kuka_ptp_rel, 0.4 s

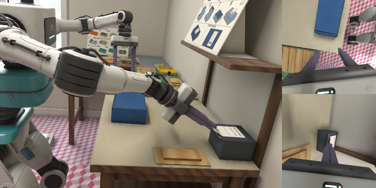R joints 82 44 -100 94 20 -56 -2, 702 -264 92, 86 -12 -50, 49 -7 87, 0. L joints 88 58 -75 106 98 -95 -29, 450 244 150, 3 -17 -99, -98 -20 0, 80. Torso joints 311. Base. Camera 322 -928 424, 18 93 -32, 98 -16 9

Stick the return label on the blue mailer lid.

R: PTP_REL {A1 4.48, A2 1.08, A3 0.64, A4 1.97, A5 5.30, A6 -1.69, A7 -3.73}
R: GRIP(0.2)
